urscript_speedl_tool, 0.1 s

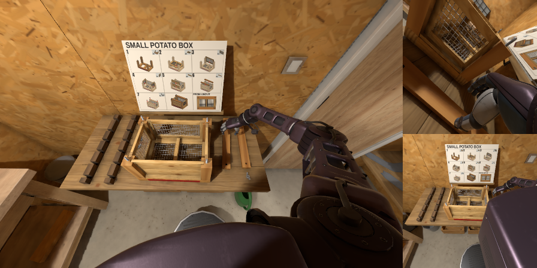R 155 605 437, 0 100 8, -99 -1 11, 54, tips 13 6 105, 17 72 105, 3 72 105, -10 72 103, -23 75 92. Base. Head -11 54. Camera 701, 0 81 58, 100 0 0

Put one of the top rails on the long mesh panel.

speedl(in_tool([0.000, 0.005, 0.017, 0.00, 0.00, 0.00]), a=5)
rq_move(84)
set_thumb([0.000, 0.000, 0.000])
set_index([0.000, 0.000, 0.000])
set_middle([0.000, 0.000, 0.000])
set_ring([0.000, 0.000, 0.000])
set_little([0.000, 0.000, 0.000])
set_base([0.000, 0.000, 0.00])
set_head([0.00, 0.00])
